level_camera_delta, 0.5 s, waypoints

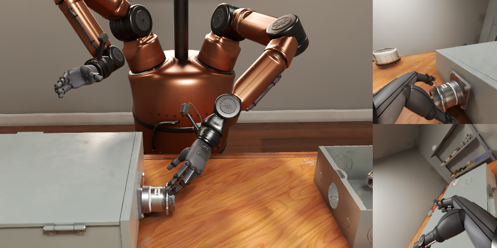R -262 343 944, 35 -5 -94, -93 11 -35, 81, tips 13 -10 103, 18 89 104, 3 90 105, -11 90 102. L -38 539 819, -71 71 -3, -4 0 100, 81, tips 13 10 103, 20 -89 104, 5 -87 106, -8 -34 55. Camera 634, 0 44 90, 100 0 0

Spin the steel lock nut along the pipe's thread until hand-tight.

R500500500 L491507515501500500500t500501500i500499500m500497499r500500500
